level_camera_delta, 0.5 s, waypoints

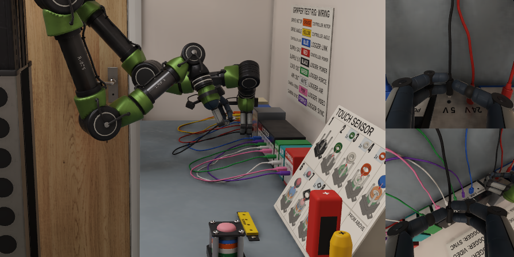R 118 395 1719, 54 79 29, 5 -38 92, 6, tips 0 -12 128, 12 11 130, -12 10 130. L 192 488 1941, 0 100 0, 1 0 100, 5, tips 0 12 126, 12 -10 129, -12 -11 129. Base. Camera 527, 0 23 97, 100 -1 0

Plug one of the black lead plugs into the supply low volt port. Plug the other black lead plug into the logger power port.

R500500500500500500494t500508496i500493496m500493497 L515499500500501500495t500491495i500509495m500510495 B500500500
